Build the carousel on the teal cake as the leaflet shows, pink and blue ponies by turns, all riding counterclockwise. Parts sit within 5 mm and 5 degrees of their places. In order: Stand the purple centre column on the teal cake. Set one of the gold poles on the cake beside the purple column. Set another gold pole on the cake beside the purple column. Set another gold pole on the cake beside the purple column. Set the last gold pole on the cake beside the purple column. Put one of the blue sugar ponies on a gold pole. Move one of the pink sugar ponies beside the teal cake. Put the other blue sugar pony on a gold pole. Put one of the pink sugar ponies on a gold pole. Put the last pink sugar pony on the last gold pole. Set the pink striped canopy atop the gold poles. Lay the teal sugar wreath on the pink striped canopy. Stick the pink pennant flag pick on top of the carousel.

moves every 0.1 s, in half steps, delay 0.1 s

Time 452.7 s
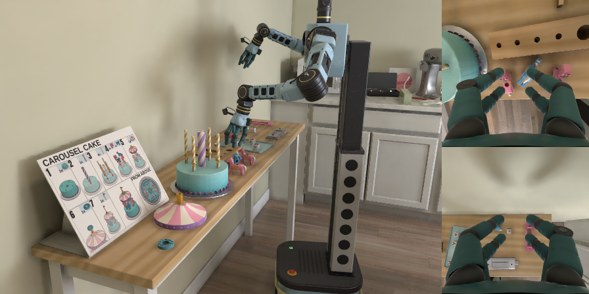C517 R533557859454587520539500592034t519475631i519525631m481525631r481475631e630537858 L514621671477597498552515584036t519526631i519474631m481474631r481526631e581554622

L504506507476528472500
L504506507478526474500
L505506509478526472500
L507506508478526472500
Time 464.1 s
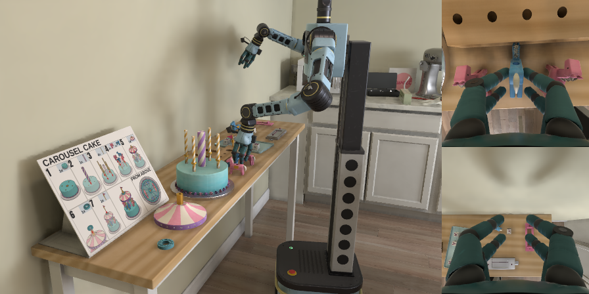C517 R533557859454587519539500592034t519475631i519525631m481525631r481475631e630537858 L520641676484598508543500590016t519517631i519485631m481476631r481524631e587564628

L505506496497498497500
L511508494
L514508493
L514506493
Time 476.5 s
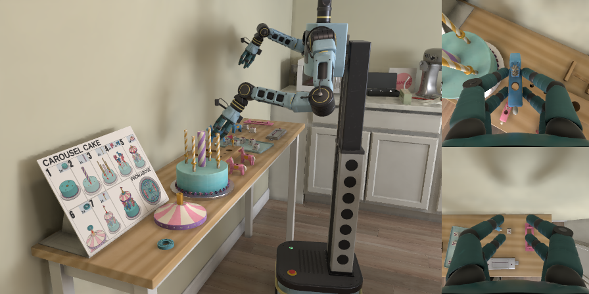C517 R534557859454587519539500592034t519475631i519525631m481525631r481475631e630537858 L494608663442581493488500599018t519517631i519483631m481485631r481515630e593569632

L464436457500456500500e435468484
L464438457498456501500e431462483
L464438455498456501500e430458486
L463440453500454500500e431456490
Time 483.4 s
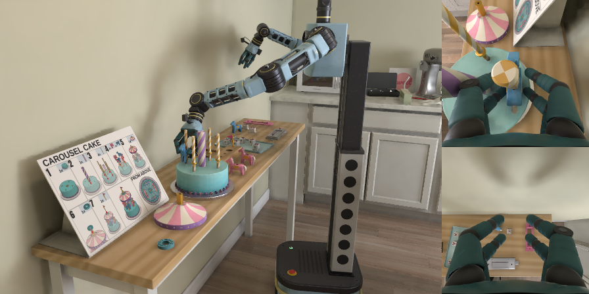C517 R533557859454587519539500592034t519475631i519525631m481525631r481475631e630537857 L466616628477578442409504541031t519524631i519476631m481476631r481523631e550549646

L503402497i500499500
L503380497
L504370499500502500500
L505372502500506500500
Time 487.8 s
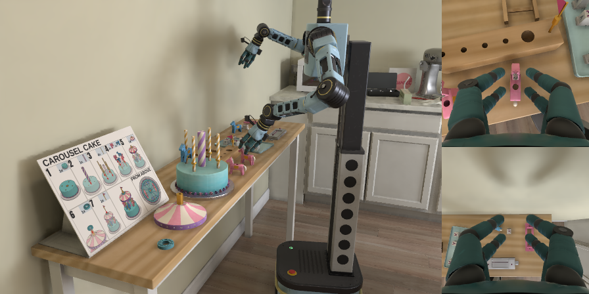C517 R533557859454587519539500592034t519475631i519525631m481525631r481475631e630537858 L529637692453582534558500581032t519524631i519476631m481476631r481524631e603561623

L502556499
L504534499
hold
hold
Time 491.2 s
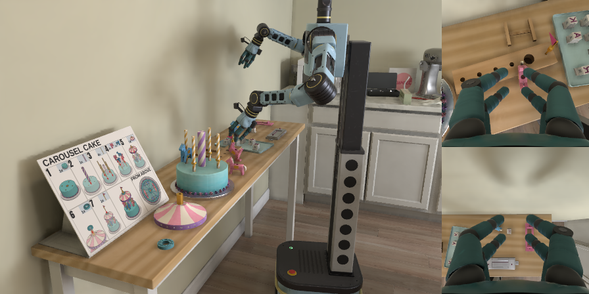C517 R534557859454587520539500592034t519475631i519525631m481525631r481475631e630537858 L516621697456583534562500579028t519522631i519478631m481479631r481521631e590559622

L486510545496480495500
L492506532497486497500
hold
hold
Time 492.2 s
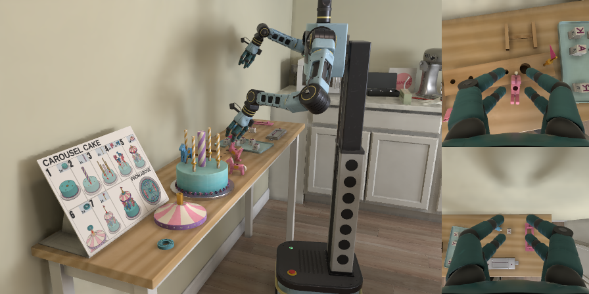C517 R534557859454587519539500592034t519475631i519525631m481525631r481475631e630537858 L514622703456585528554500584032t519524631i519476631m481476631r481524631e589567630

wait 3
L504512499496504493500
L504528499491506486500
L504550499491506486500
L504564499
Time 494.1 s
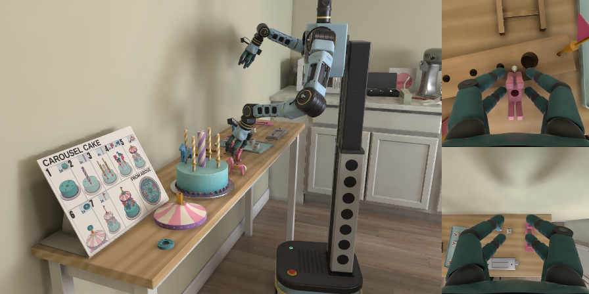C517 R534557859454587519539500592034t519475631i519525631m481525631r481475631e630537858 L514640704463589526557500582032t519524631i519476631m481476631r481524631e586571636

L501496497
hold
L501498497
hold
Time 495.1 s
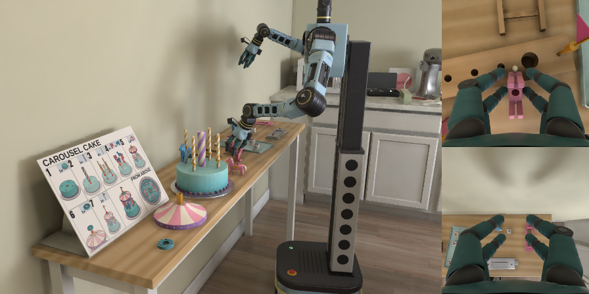C517 R533557859454587519539500592034t519475631i519525631m481525631r481475631e630537858 L514639703463589526557500582032t519524631i519476631m481481632r481519631e586571636

hold
Lm500502499
Lm500503499r500497499
Lm500504498r500496498
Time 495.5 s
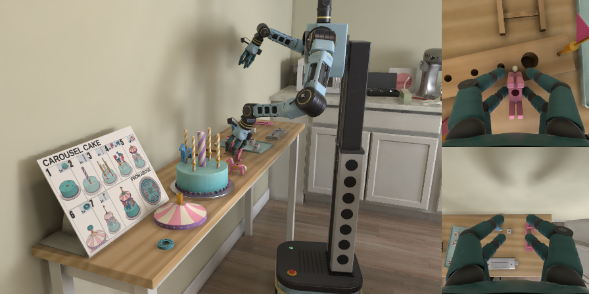C517 R534557859454587519539500592034t519475631i519525631m481525631r481475631e630537858 L514639703463589526557500582032t519524631i519476631m481482631r481518632e586571636

Lm500504498r500495498
Lm500505498r500495498
Lr500495498
Lm500505499r500494499
L501498497
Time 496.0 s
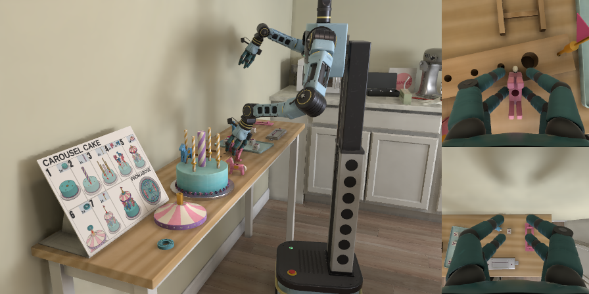C517 R534557859454587519539500592034t519475631i519525631m481525631r481475631e630537858 L514639703463589526557500582032t519524631i519476631m481483631r481516631e586571636

L503492497
L505484496
L507478496
L508478493
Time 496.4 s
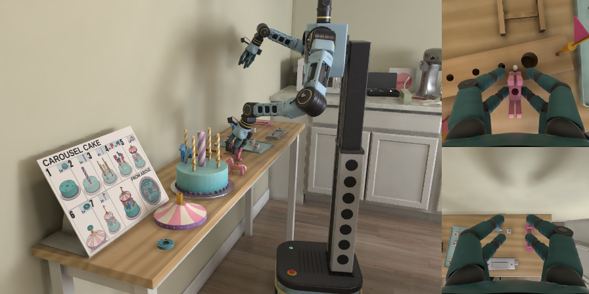C517 R533557859454587519539500592034t519475631i519525631m481525631r481475631e630537858 L515637703462589526557500582032t519524631i519476631m481483631r481516631e587570635

L510478492
L514480491
L519482487
L523486481500502500500
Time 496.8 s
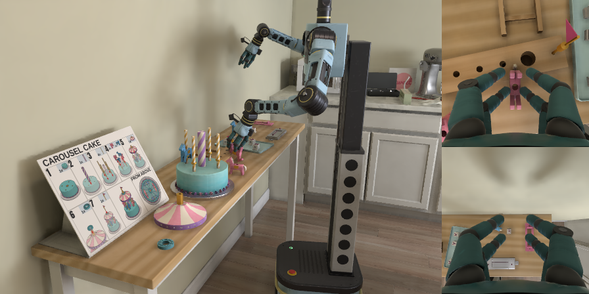C517 R534557859454587519539500592034t519475631i519525631m481525631r481475631e630537858 L517633701462589526557500582032t519524631i519476631m481487630r481512630e588568632

L526492478500504500500m500497501r500504501
L530496477500506500500r500505501
L522498484
hold
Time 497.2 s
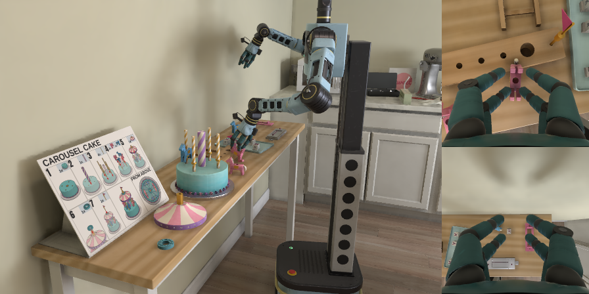C517 R534557859454587519539500592034t519475631i519525631m481525631r481475631e630537858 L521633698463589527559500581032t519524631i519476631m481484631r481516631e590565628

hold
hold
L494498502500498500500t500502500i500498500m500490500r500509500
L489496506500496500500
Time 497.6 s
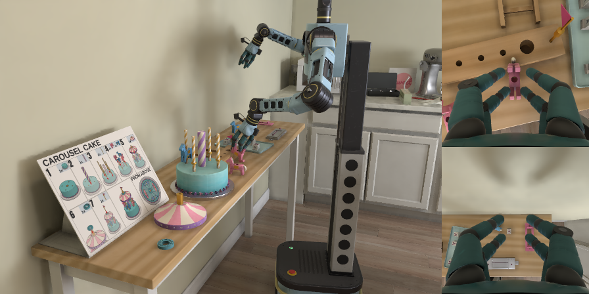C517 R533557859454587519539500592034t519475631i519525631m481525631r481475631e630537858 L521633698463589527559500581032t519525631i519476631m481482631r481518631e590565628

L486494507500494500500i500498500r500508500
L486494509500492500500
L484496510500492500500
L484502510500494500500
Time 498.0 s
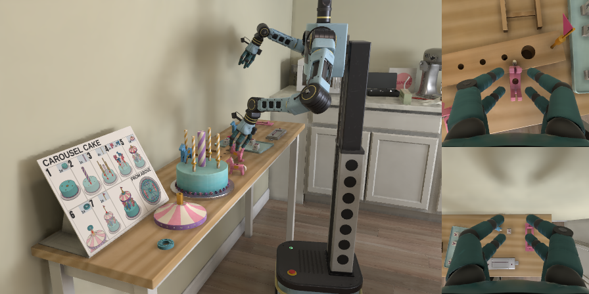C517 R534557859454587519539500592034t519475631i519525631m481525631r481475631e630537858 L518632700462589525555500584036t519526631i519474631m481474631r481526631e589567630

L486512507
L489520506
L491526505
L492526507
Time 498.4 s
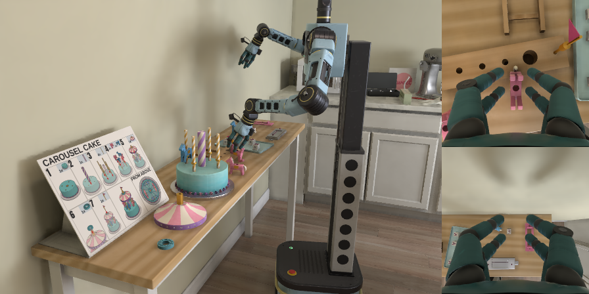C517 R534557859454587519539500592034t519475631i519525631m481525631r481475631e630537858 L515636702462589525554500584036t519526631i519474631m481474631r481526631e587569633

L495518504
hold
hold
hold
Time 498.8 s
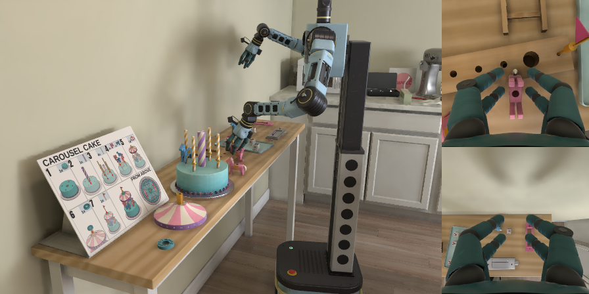C517 R534557859454587519539500592034t519475631i519525631m481525631r481475631e630537858 L515637702462589525554500584036t519526631i519474631m481474631r481526631e587570635

L498502501500498500500t500499500i500501500m500501500r500498500
L494504502500496500500t500494498i500508498m500508498r500492498
L495504504t500499500i500501500m500501500r500499500
Lt500493499i500510498m500510498r500490498
Lt500501501i500498501m500498501r500502501
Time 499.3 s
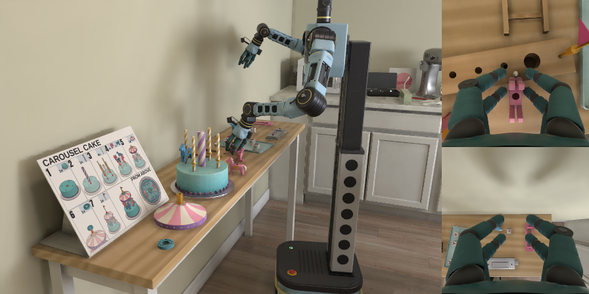C517 R533557859454587519539500592034t519475631i519525631m481525631r481475631e630537858 L514638703462589524553500585028t519523631i519478630m481478630r481522631e586571636

hold
Lr500505501
Lt500502500m500509500r500491500
hold
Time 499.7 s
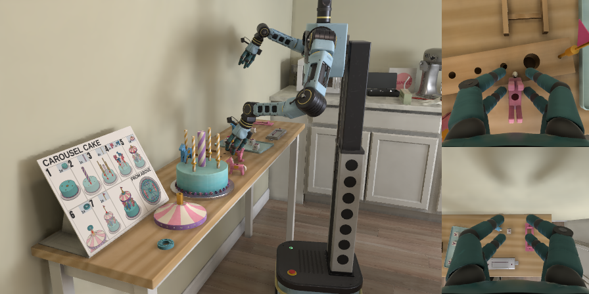C517 R534557859454587519539500592034t519475631i519525631m481525631r481475631e630537858 L514638703462589524553500585031t519524631i519477631m481478631r481522631e587571636

Lm500510500
Lm500508500r500493500
Lm500512498r500489498
Lm500514497r500487497
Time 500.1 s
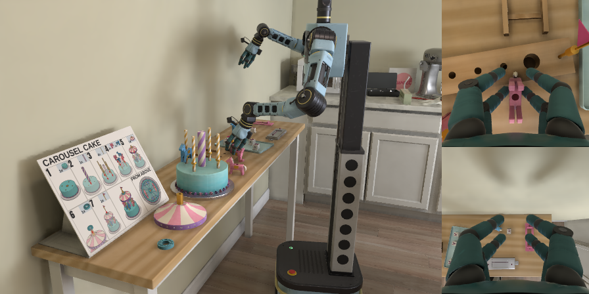C517 R534557859454587519539500592034t519475631i519525631m481525631r481475631e630537858 L514638703462589524553500585032t519524631i519476631m481484633r481516633e587571636

Lm500516495r500484495
Lm500517493r500482493
Lr500483493
hold
hold
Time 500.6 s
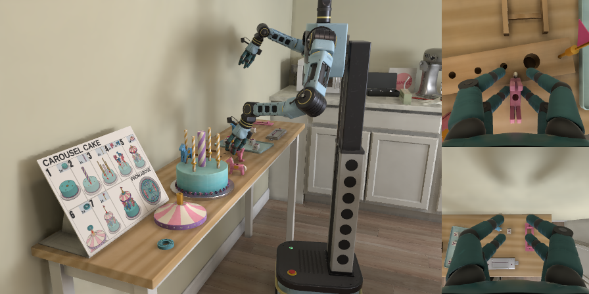C517 R533557859454587519539500592034t519475631i519525631m481525631r481475631e630537858 L514638703462589524553500585032t519524631i519476631m481486632r481514632e587571636

L505496496
L508492493501500502500
L514492491501506504500
L520494491504512505500
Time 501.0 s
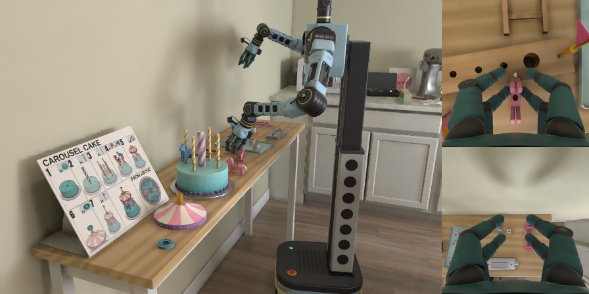C517 R533557859454587519539500592034t519475631i519525631m481525631r481475631e630537858 L515637702461589525554500584032t519524631i519476631m481486632r481514632e587570635

L526494491504518507500
L531494492506522506500
L535496490506526506500
L533496491506528506500
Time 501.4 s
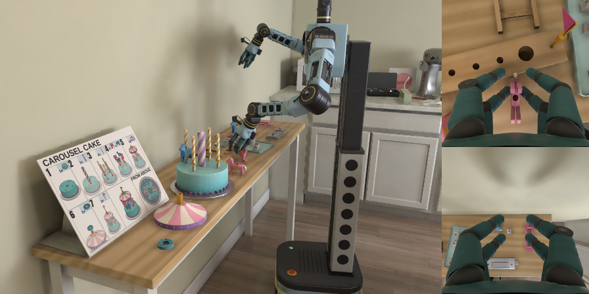C517 R534557859454587519539500592034t519475631i519525631m481525631r481475631e630537858 L520636701461586533565500576032t519524631i519476631m481486632r481514632e590566629

L530494494506530506500
L525492500506534504500
L525492504505540502500
L522492507503542503500
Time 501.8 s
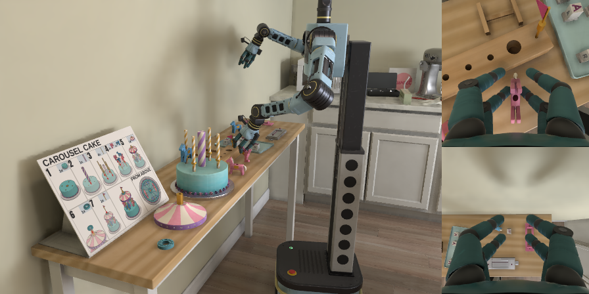C517 R534557859454587519539500592034t519475631i519525631m481525631r481475631e630537858 L525635702467584543580500561032t519524631i519476631m481486632r481514632e589560624

L520492508503538503500
L515494507503530501500
L510496505503518501500
hold
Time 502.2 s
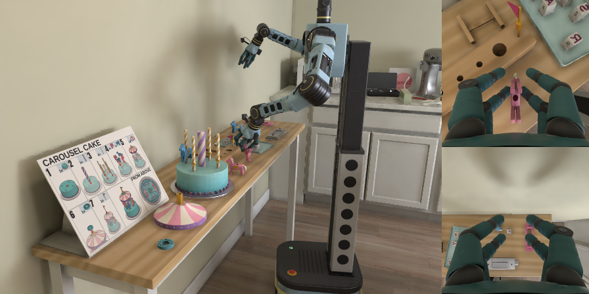C517 R533557859454587519539500592034t519475631i519525631m481525631r481475631e630537858 L527634703473583549588501547032t519524631i519476631m481487632r481514632e586557622

L504498499
hold
hold
Lm500501499r500499499
hold
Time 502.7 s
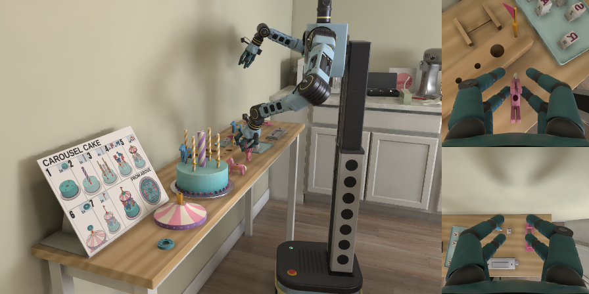C517 R534557859454587519539500592034t519475631i519525631m481525631r481475631e630537858 L527634703474583550589501546032t519524631i519476631m481486632r481514632e586557622

hold
hold
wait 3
L500502500492502494500
L501504502482502489500
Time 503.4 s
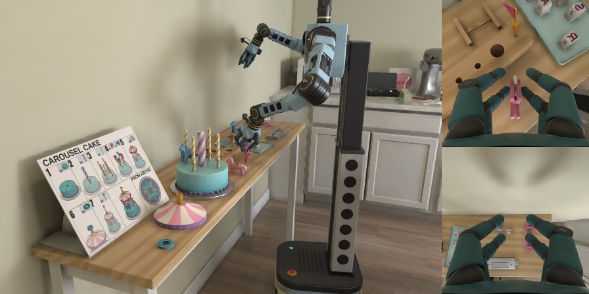C517 R534557859454587519539500592034t519475631i519525631m481525631r481475631e630537858 L527634703474583549589501546032t519524631i519476631m481484632r481516632e586557622

L499506504471502484500
L500508506464500483500
L499508504461500479500
L499510504459500480500
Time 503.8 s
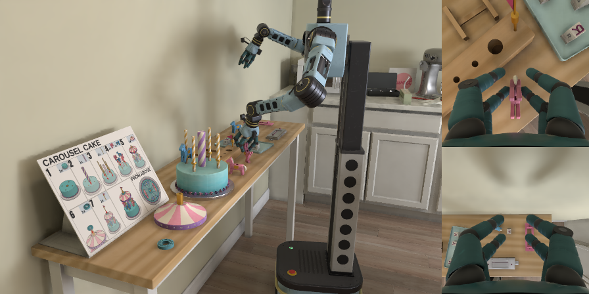C517 R533557859454587519539500592034t519475631i519525631m481525631r481475631e630537858 L527636704484593532589500546032t519524631i519476631m481484632r481516632e580561628

L499510504459500478500
L499510504457500481500
L499512503457500481500
L499512503457500481500
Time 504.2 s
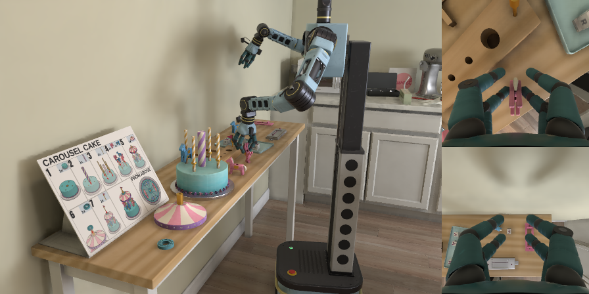C517 R533557859454587519539500592034t519475631i519525631m481525631r481475631e630537858 L527638704494599512589500546032t519524631i519476631m481484632r481516632e572566638

L501512502459500480500
L501512502459500480500
L503510501467500484500
L503506501475500488500
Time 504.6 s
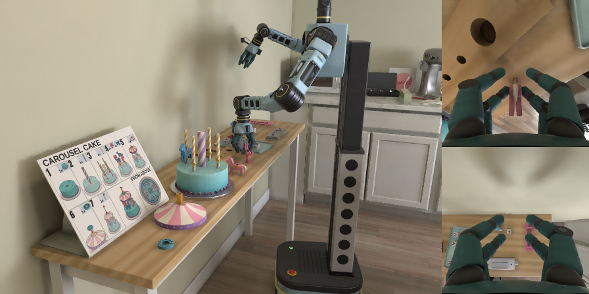C517 R533557859454587519539500592034t519475631i519525631m481525631r481475631e630537858 L527641704508599485589500546032t519524631i519476631m481484632r481516632e565569651

L502502499485500493500
L501500497
hold
hold
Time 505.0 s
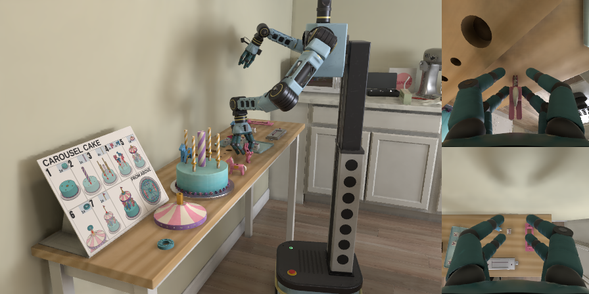C517 R533557859454587519539500592034t519475631i519525631m481525631r481475631e630537858 L527641704511597479589500546032t519524631i519476631m481484632r481516632e563569654

hold
Lm500502499
Lr500498499
hold
Lm500502499r500499499
L501496497
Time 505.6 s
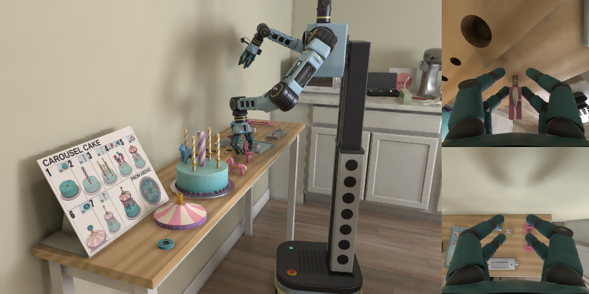C517 R534557859454587519539500592034t519475631i519525631m481525631r481475631e630537858 L527641704511597479589500546032t519524631i519476631m481484632r481516632e563569654

L501492497m500501500
L501488497
L502486499
L502486499
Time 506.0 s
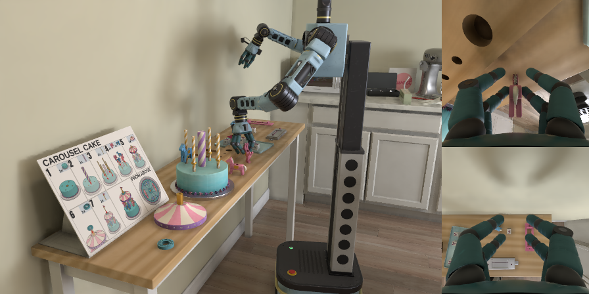C517 R534557859454587519539500592034t519475631i519525631m481525631r481475631e630537858 L527639704511597479589500546032t519524631i519476631m481483632r481516632e563568654

L501486497
hold
hold
hold
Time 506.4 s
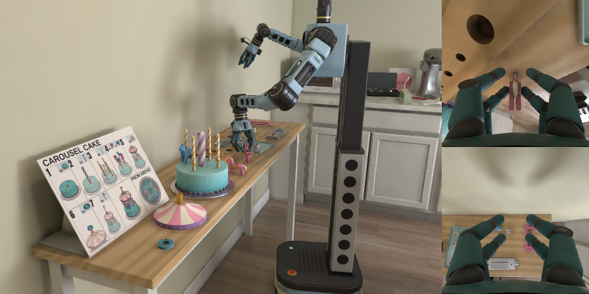C517 R534557859454587519539500592034t519475631i519525631m481525631r481475631e630537858 L527638704511597479589500546032t519524631i519476631m481483632r481516632e563568653

hold
L503506497
L506512494
L507518489e511508501
L507520489
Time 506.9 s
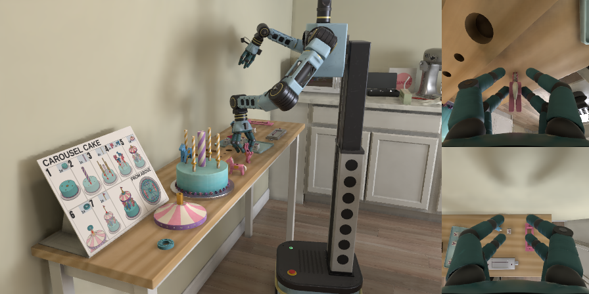C517 R533557859454587519539500592034t519475631i519525631m481525631r481475631e630537858 L528640703511597479589500546032t519524631i519476631m481483632r481516632e563568653

hold
hold
L501502497
hold
hold
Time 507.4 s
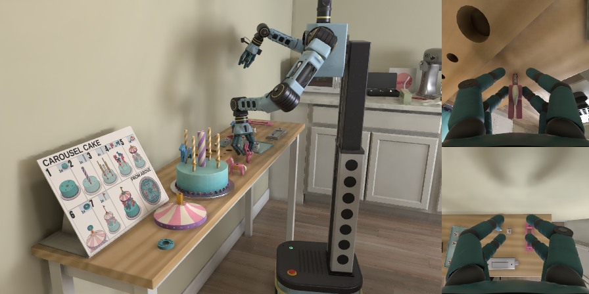C517 R534557859454587519539500592034t519475631i519525631m481525631r481475631e630537858 L528641702511597479589500546032t519524631i519476631m481483632r481516632e564569653

Lm500506498r500495499
Lm500509497r500494499
Lm500510497
Lm500510497r500493499
hold
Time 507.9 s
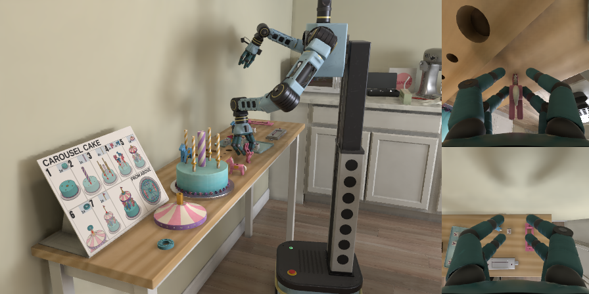C517 R534557859454587519539500592034t519475631i519525631m481525631r481475631e630537858 L528641702511597479589500546032t519524631i519476631m481486632r481516632e564569653

Lm500510496r500491497
hold
hold
hold
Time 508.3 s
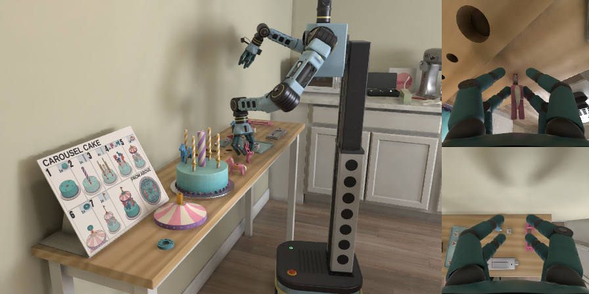C517 R534557859454587519539500592034t519475631i519525631m481525631r481475631e630537858 L528642702511597479589500546032t519524631i519476631m481487631r481516632e564569653

L502496499m500501500r500496499
L501492502
L499490503
L499490503
